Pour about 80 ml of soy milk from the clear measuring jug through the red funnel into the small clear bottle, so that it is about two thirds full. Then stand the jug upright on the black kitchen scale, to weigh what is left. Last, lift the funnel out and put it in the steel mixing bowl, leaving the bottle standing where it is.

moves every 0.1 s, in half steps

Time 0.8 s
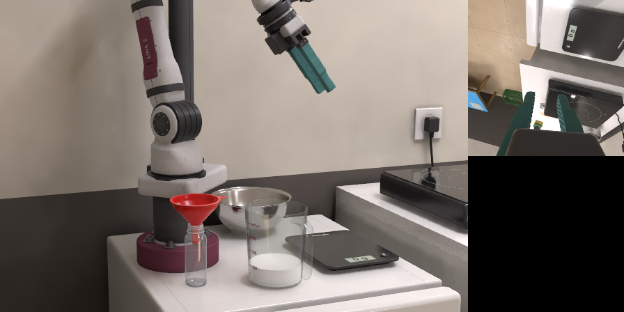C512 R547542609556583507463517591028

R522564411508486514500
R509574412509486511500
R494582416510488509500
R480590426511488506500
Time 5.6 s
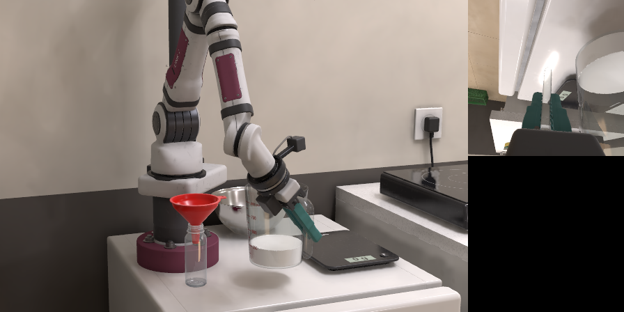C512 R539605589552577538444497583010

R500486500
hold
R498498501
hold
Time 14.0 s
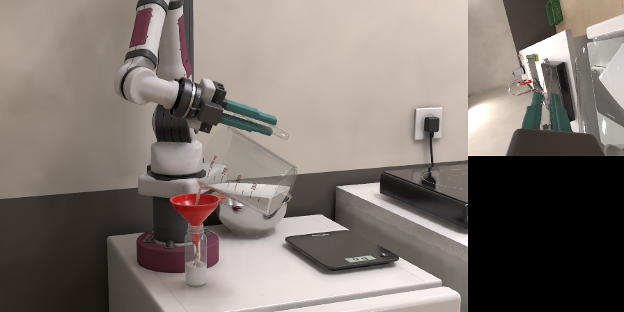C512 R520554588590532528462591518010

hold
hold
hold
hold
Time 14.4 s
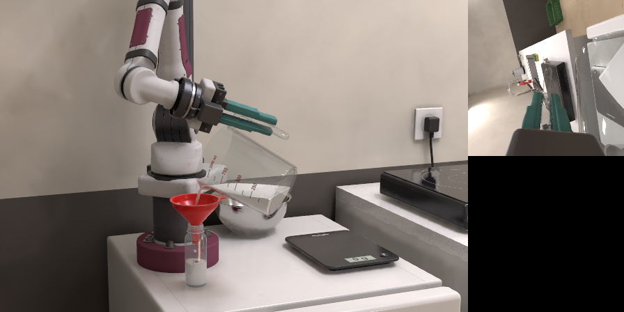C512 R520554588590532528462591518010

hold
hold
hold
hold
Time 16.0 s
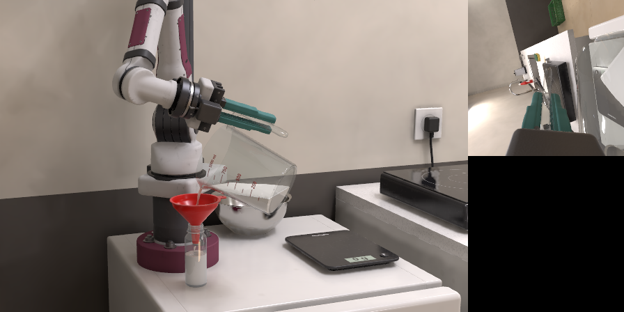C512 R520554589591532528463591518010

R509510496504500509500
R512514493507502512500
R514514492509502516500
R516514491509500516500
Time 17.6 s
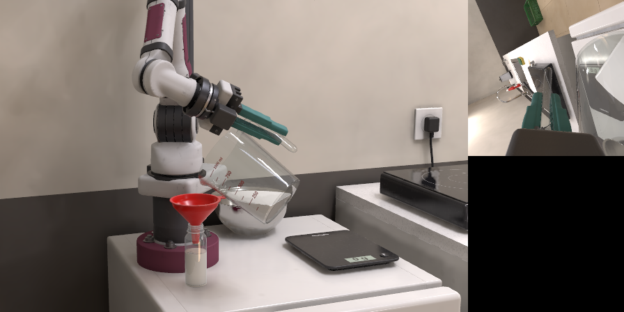C512 R524559586585544530449582525010

hold
hold
hold
R504502498502500504500
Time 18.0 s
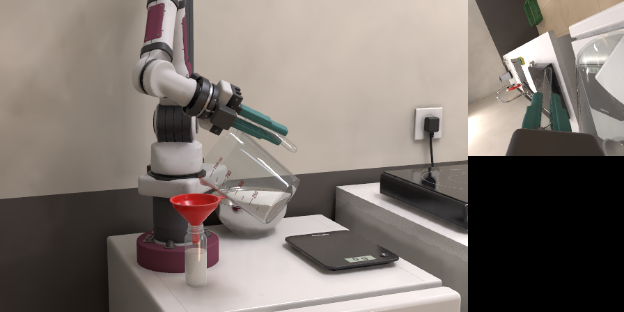C512 R524559586585544530449582525010

R509508496504500509500
R518516491509500516500
R525522488511500521500
R530532483514500529500
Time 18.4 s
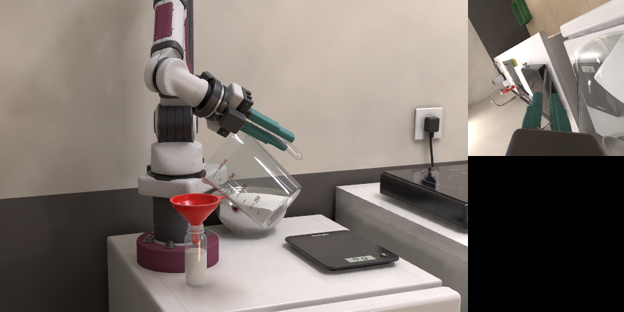C512 R528562585580550533440575529010

R535542481516502533500
R537550480516502534500
R536554483516502534500
R534558484514502535500
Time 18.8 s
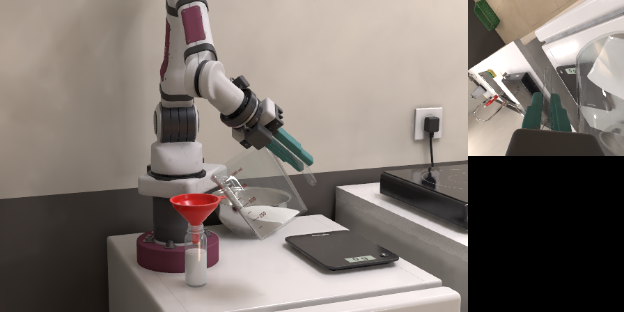C512 R534570582567562539426558535010

R534562488514502535500
R539560499515504531500
R545554514513508527500
R554546532512512523500
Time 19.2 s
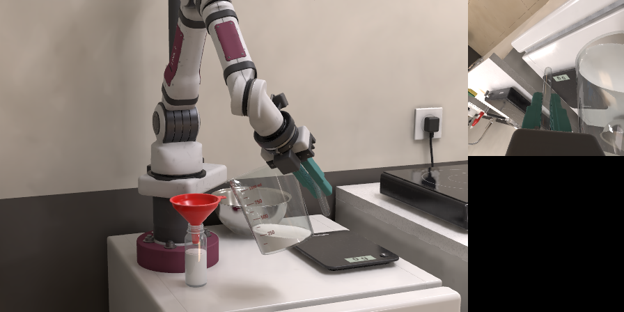C512 R543584581552572546416533542010

R562538550510514520500
R564530567509518516500
R562526578510518513500
R556526585510518513500
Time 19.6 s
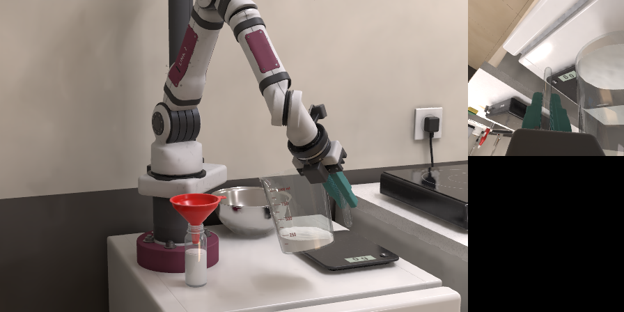C512 R556591594548575545418521554010

R550526590511518515500
R541526594512518514500
R536528598512518513500
R534530599513520512500
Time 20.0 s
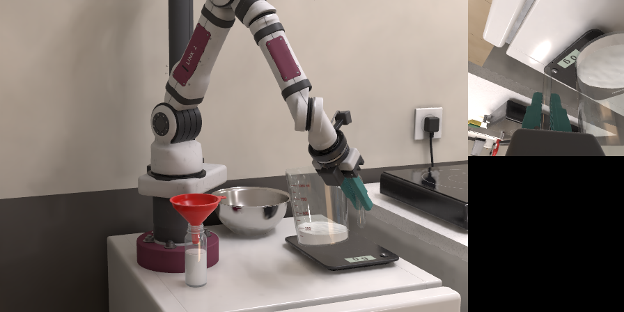C512 R566598612548576543425510565010

R535530596514520514500
R534526583513516512500
R531522571511514511500
R523516551509510507500
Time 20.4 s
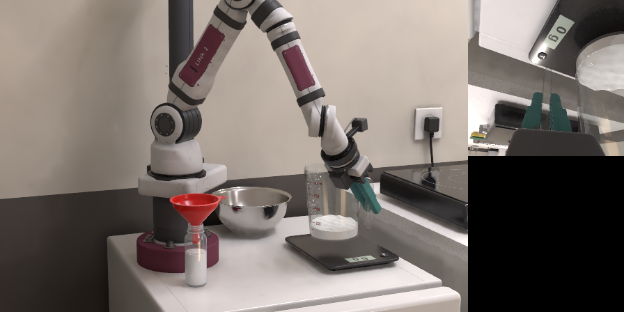C512 R574603630547577543433500574010

R514510533509506505500
R506504515
hold
R498498501
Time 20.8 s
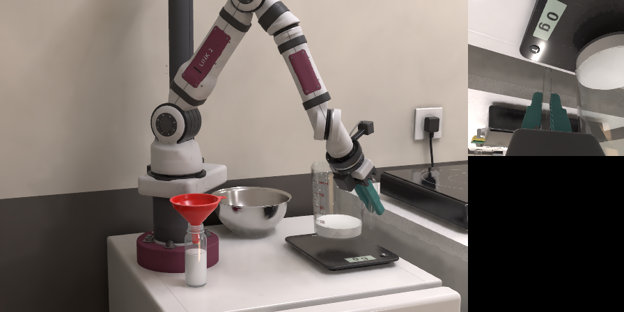C512 R576605634547577544435496576010

hold
hold
R500504500
R500510500
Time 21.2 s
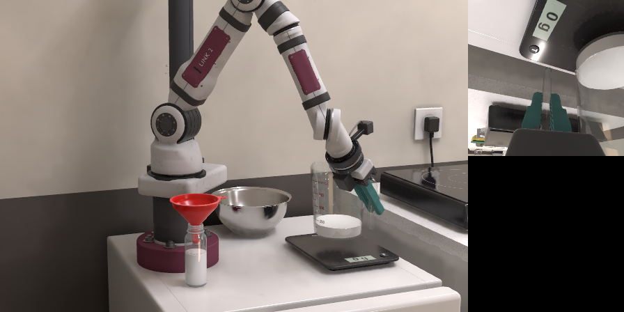C512 R576605634547577544435496576010

R500516500
R498520501
R498520501
R498520501500500500518
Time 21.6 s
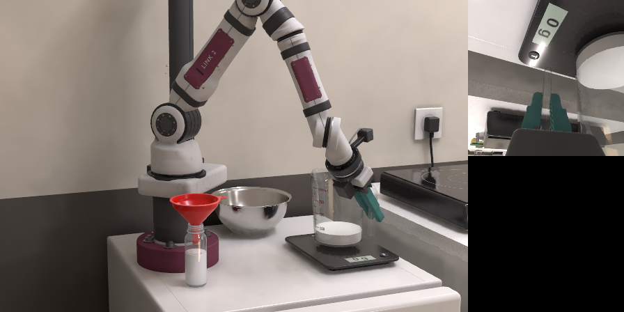C512 R576609634547576544435496576010

R500514500
R500508500501500502500
hold
hold
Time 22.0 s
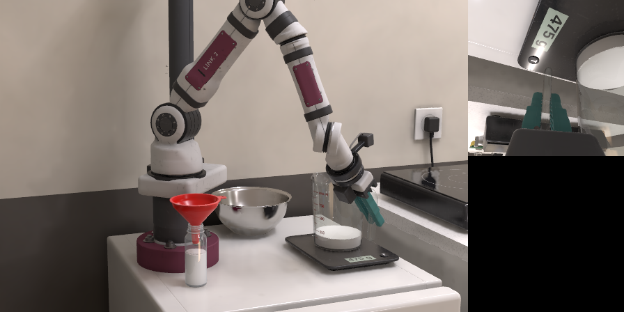C512 R576611634547577544435496576010

hold
hold
hold
hold
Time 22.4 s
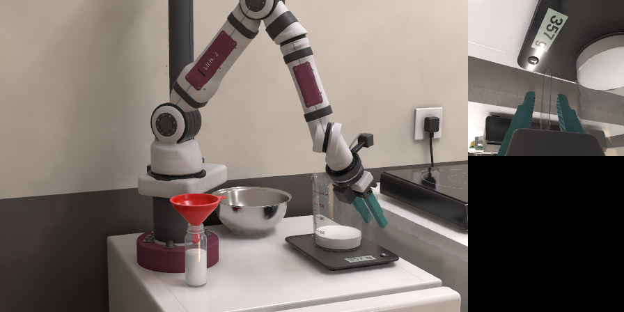C512 R576611634547577544435496576028

hold
hold
R494492496
R487482490
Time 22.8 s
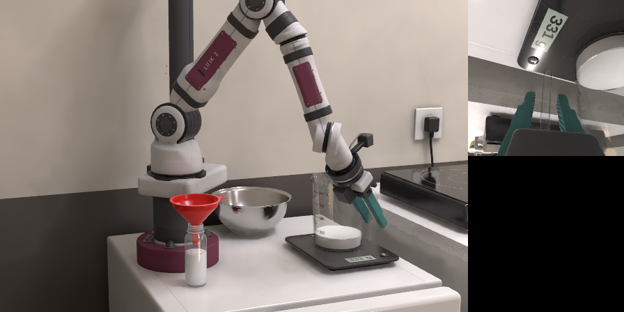C512 R575611634547577544435496576028

R480468482
R472454475
R463440468
R453432465499496503500
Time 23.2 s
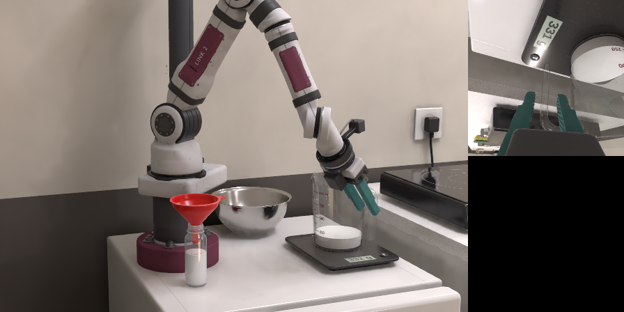C512 R570602629547576544435496576028

R440434469499488507500
R426440472496478512500
R410450476492468518500
R397462475488462524500
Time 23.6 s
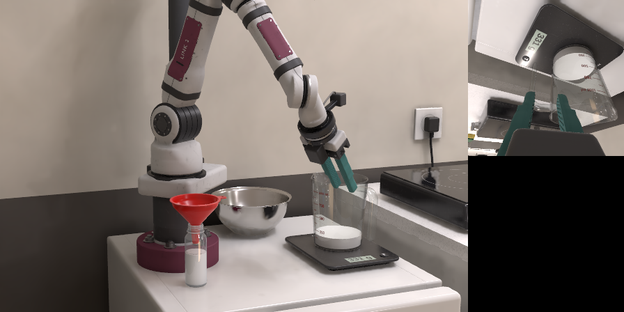C512 R555589623536581547426494567028

R384474470485460532500
R378484461483462537503
R374490450482464540500
R372494442481468543500
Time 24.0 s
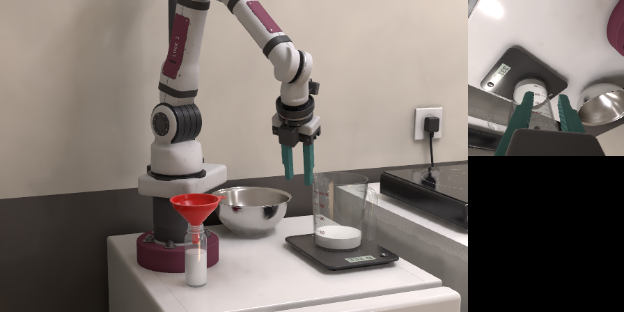C512 R531585615505590543414482548031

R376496434478472546500
R381498430477476544500
R395498433477480540500
R412498443479486534500
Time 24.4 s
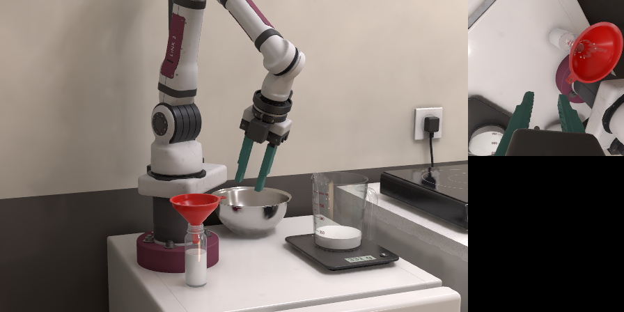C512 R507584602474593527414465538031

R437500457485490526500
R460500471491492519500
R481500484494496511500
hold
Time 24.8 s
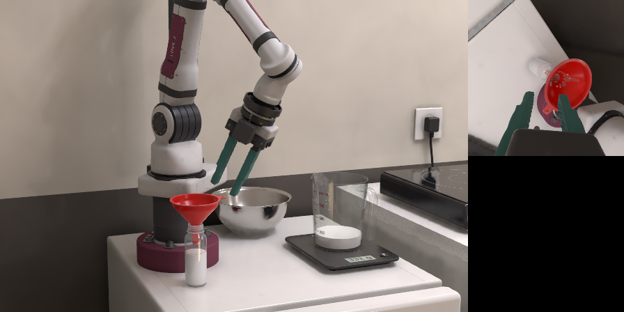C512 R498584595461590519418456537031

hold
hold
R498504501
R494512502
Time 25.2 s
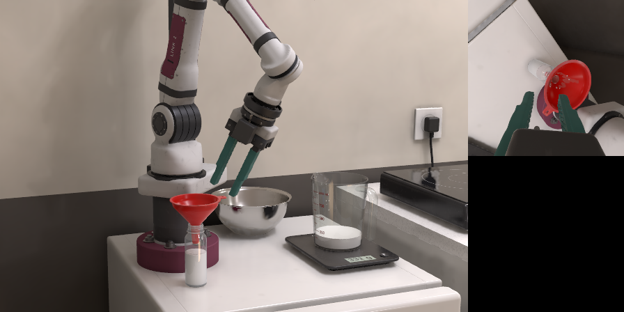C512 R498585595460590518418456537031

R489522505
R487528505500500500495
R485532506
R484534509
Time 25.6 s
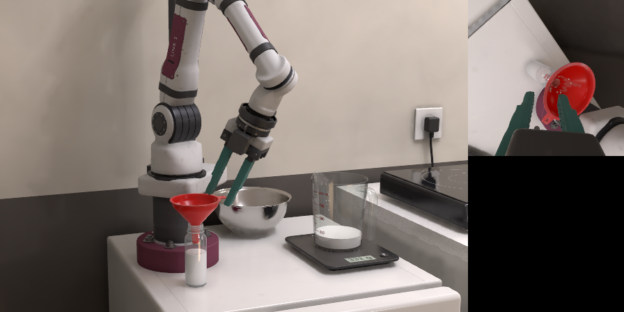C512 R495590596460590518418456537026

R488528507500500500495
R491522504
R494514502500500500495
R496508502
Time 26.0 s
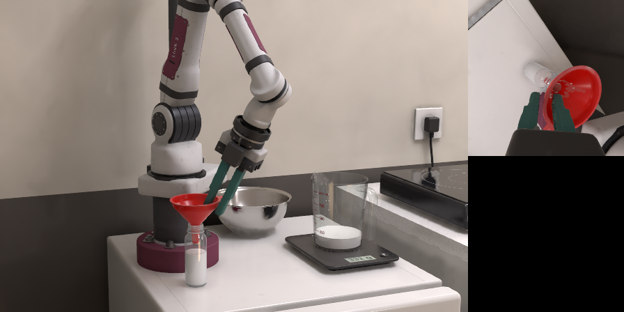C512 R493595597460590519418456537016

hold
hold
hold
R500500500500500500495
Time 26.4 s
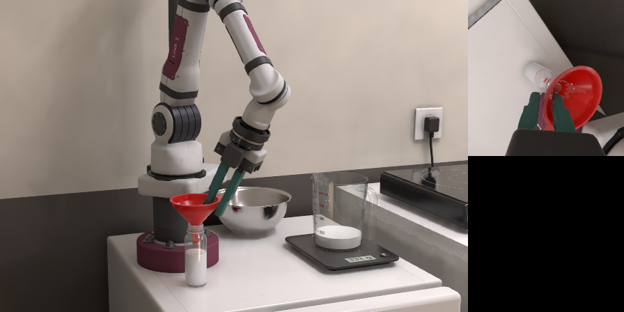C512 R493595597460590518418456537016

hold
R500500500500500500497
hold
R500500500500500500497
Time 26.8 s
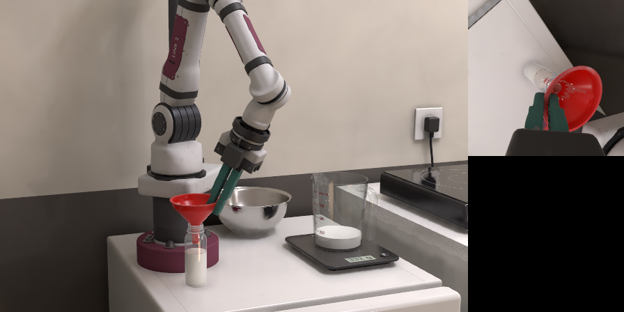C512 R493595597460590518418456537005

hold
hold
hold
R500498500
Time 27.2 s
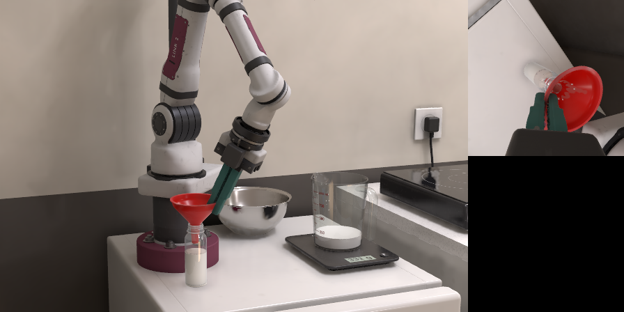C512 R493595597460590518418456537003

R500496500500500500505
R500488500
R500480500
R500470500
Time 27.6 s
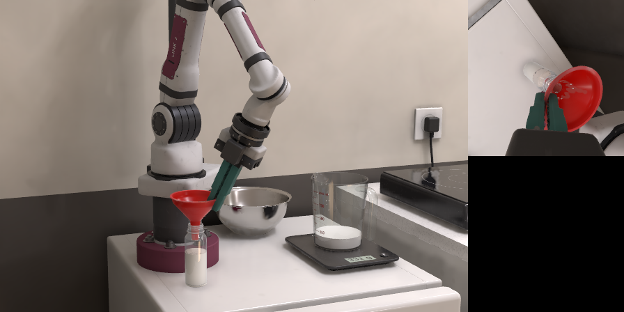C512 R493593597460590518418456537003

R500460500
R500454500
R500456500
R500464500
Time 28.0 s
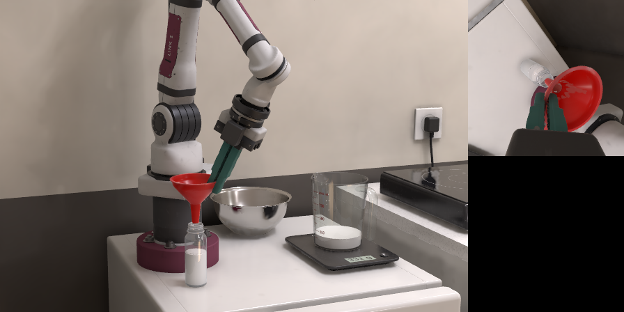C512 R493584597460590518418456537004

R500476500
R500486500
hold
hold
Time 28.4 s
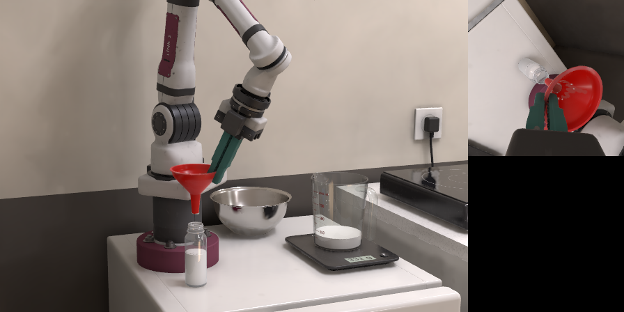C512 R493581597460590518418456537004

hold
R506492500499494498500
R513484501498488496500
R526472505497480493500
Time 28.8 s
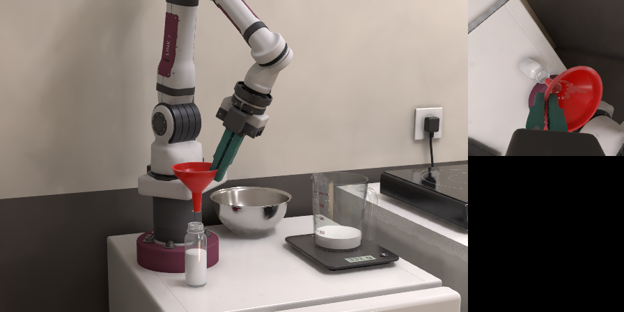C512 R494579597460590516416457534004

R538462508498472490500
R550454512499462487500
R561452516500452485500
R566454525499448481500
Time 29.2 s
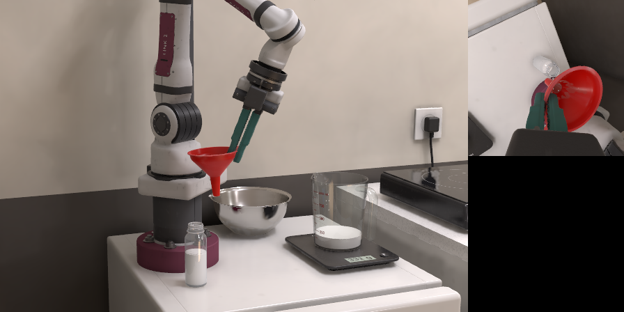C512 R504570600465594505407465512004

R569460532501446480500
R568468539503446481500
R564474545505444481500
R560480551508444482500
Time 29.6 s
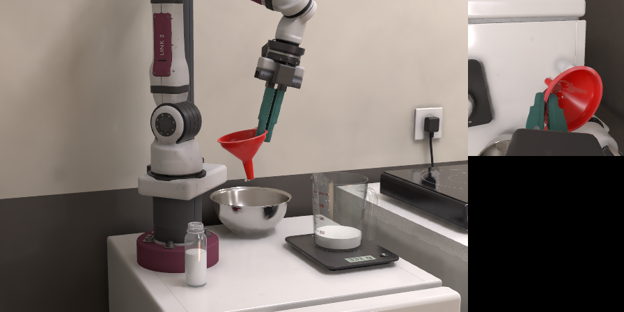C512 R517563607478597494406477475004

R557484559509444481500
R553490565512444482500
R546492570513446484500
R541496574515446485500
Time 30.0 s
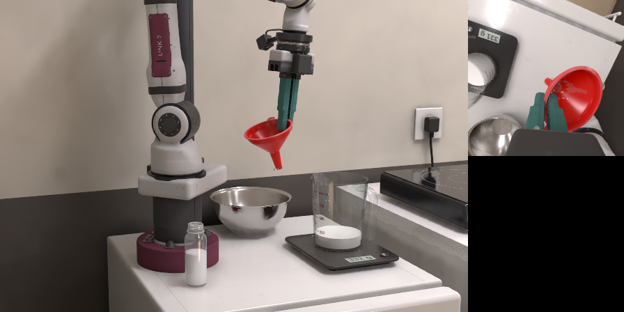C512 R527561618490599494419488443004

R534500579515444485500
R527504582518444486500
R520506585519444488500
R511510586520444490500
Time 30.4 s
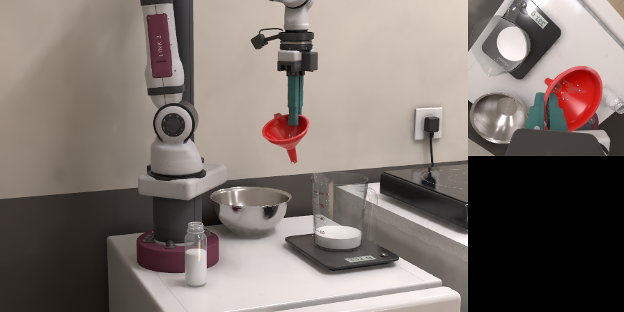C512 R534561636501600503450504413004

R506514588519444492500
R498518590520444496500
R489520589521444498500
R482524587523444497500
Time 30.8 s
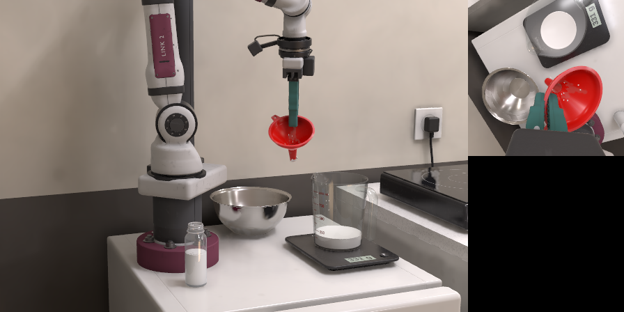C512 R533564654501599516488516402004

R475528588523444499500
R468534585522446502500
R460540581521444504500
R452548578520444507500
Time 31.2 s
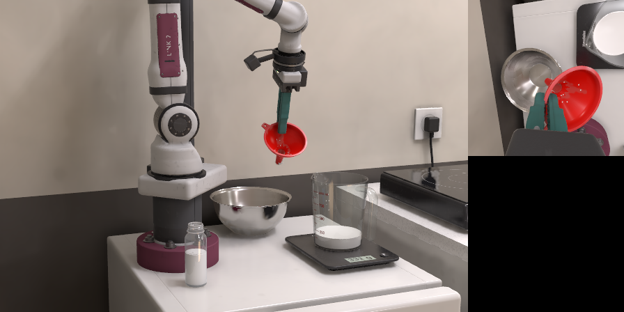C512 R527571672492595529525530408004

R448556573518446508500
R447564565518448508500
R447570556516452508500
R455568544512462508500
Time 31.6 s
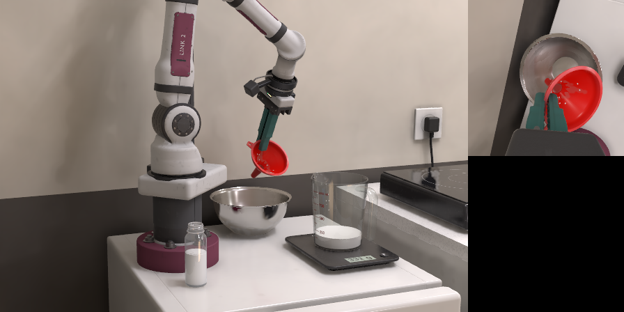C512 R518582684477592533552540425004

R465562531509472507500
R478548520506482504500
R487532510505490502500
R493516503
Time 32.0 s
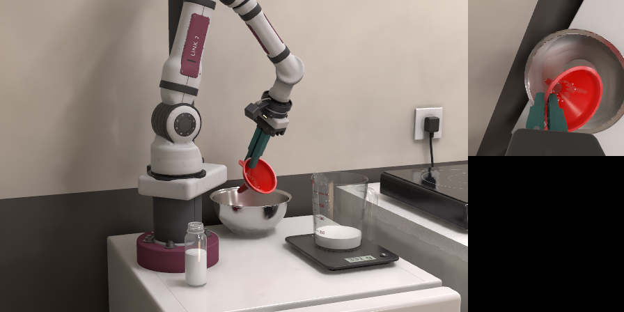C512 R511594690467588533563547438004

R498506501
hold
hold
R500508500
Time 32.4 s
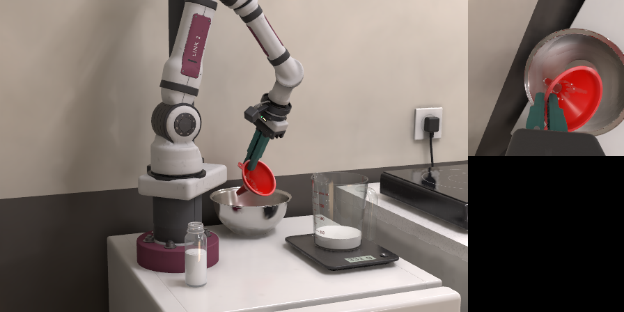C512 R511594690466588533563547438004

R500518500
R500534500
R500546500
R499556498
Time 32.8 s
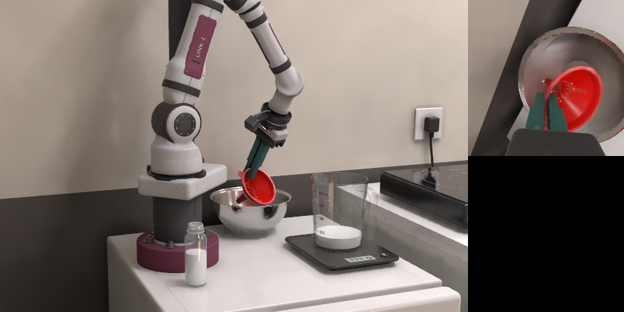C512 R511601690466588533563547439004

R501558497500500500500
R502550499
R500538500499500498522
R500524500
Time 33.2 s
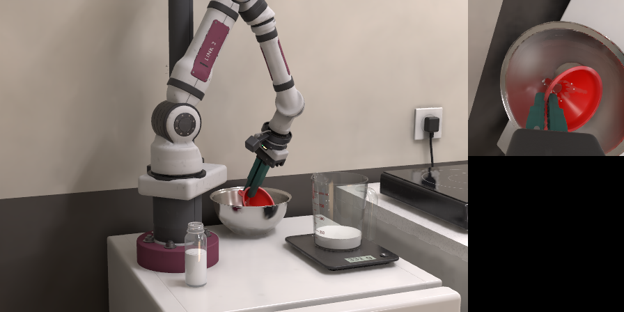C512 R511611690466588533563548439004

R500514500500500500500
R500508500
hold
hold
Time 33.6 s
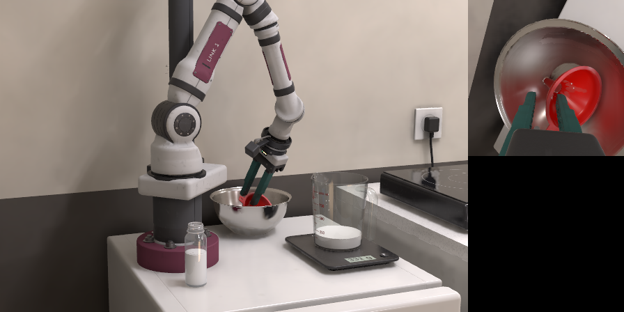C512 R511613690466588533563548439026

hold
hold
hold
hold
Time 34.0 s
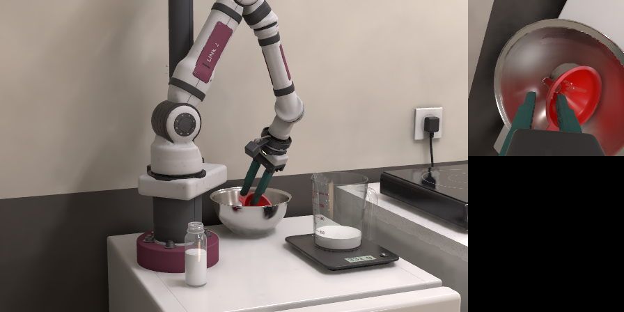C512 R511613690466588533563548439026

hold
hold
hold
hold
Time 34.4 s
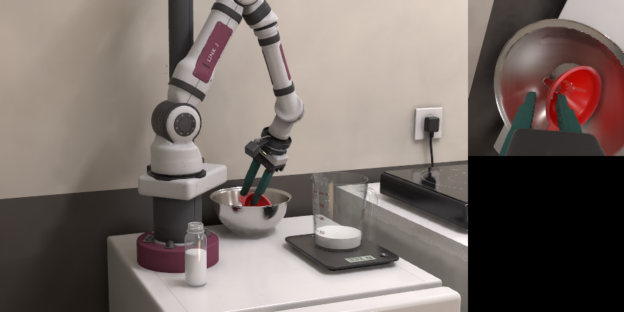C512 R511613690466588533563548439026

hold
hold
R502498499
R503492497
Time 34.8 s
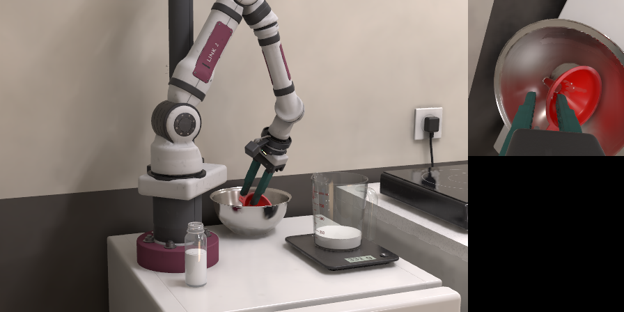C512 R511613690466588533563548439026

R507484495
R510470494
R515452494500500500540
R518434497500500500540
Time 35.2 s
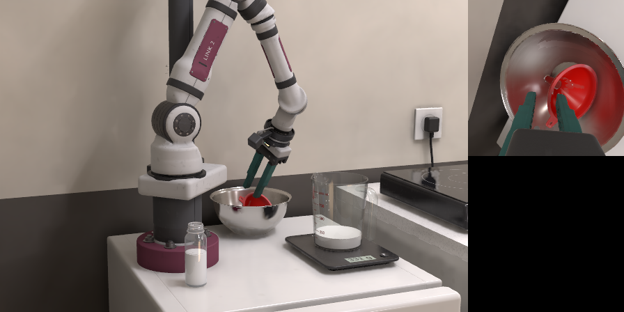C512 R513609689466588533563548439026

R518422501498500501540
R516420508498500501536
R512428513
R509446511
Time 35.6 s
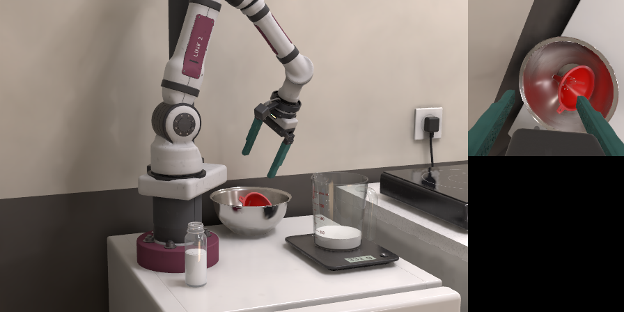C512 R517591690466588532563547438080

R506466508
R502484506
R501494502
hold
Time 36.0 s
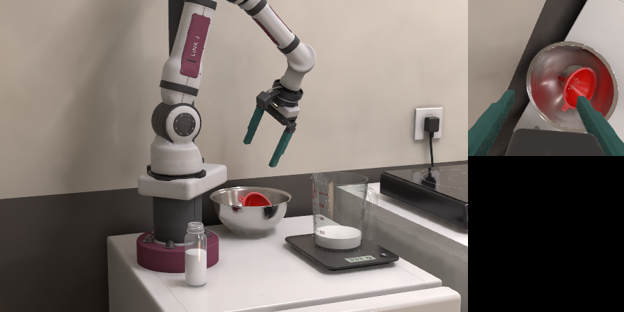C512 R517587691466588532563547438080

hold
hold
hold
hold
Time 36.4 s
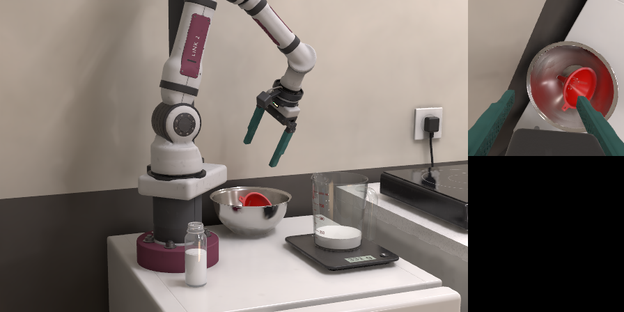C512 R517587691466588533563547438080

hold
hold
hold
hold
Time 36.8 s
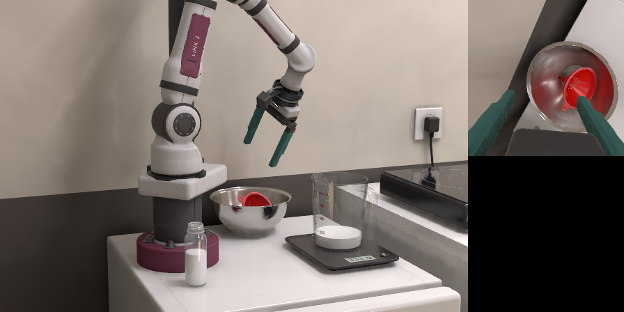C512 R517587691466588533563547438080

hold
hold
hold
hold
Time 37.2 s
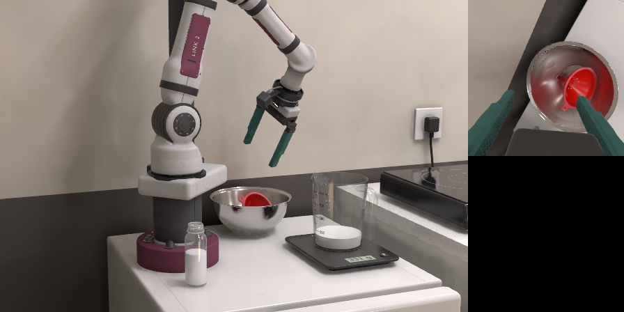C512 R517587691466588533563547438080

hold
